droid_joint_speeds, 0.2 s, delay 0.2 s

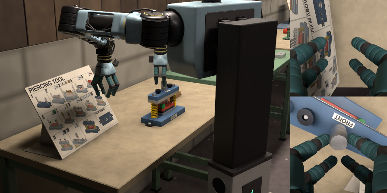R joints 74 38 -86 91 -103 84 96, 502 -161 181, 0 0 -100, -73 68 0, 21, tips 18 -18 131, 19 19 131, -19 12 129, -19 -10 129. L joints 97 36 -115 95 -86 69 -103, 486 154 189, 0 0 -100, -94 -34 0, 34, tips 18 25 131, 19 -25 131, -19 -25 131, -19 25 131. Torso joints 854. Base. Camera -849 992 665, 75 -59 -30, -62 -78 -1

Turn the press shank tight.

[0.10, -0.02, -0.12, -0.01, 0.08, -0.04, -0.44, 0.79, 0.000, -0.017, 0.004, 0.005, 0.026, 0.005, 0.000, 0.006, 0.002, 0.000, -0.006, 0.002, 0.00, 0.00, 0.00, -0.01, 0.00, 0.00, -0.01, 0.69, 0.000, 0.000, 0.000, 0.000, 0.000, 0.000, 0.000, 0.000, 0.000, 0.000, 0.000, 0.000, -0.001, 0.000, 0.000, 0.00]
